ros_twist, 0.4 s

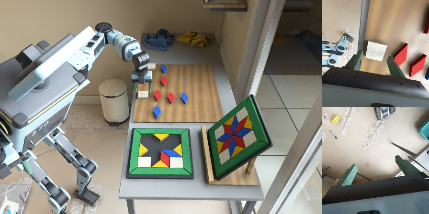R 332 -317 251, 0 0 -100, 20 98 0, 110. L 287 500 53, 0 0 -100, 87 50 0, 70. Base. Camera 977 -474 988, -38 64 -67, 86 51 0

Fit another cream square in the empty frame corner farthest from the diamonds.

right_twist: {linear: {x: 0.000, y: 0.000, z: 0.000}, angular: {x: 0.00, y: 0.00, z: 0.00}}
right_gripper: {position: 0.110}
left_twist: {linear: {x: -0.007, y: 0.009, z: -0.003}, angular: {x: 0.00, y: 0.00, z: 0.00}}
left_gripper: {position: 0.070}
cmd_vel: {linear: {x: 0.000, y: 0.000}, angular: {z: 0.000}}
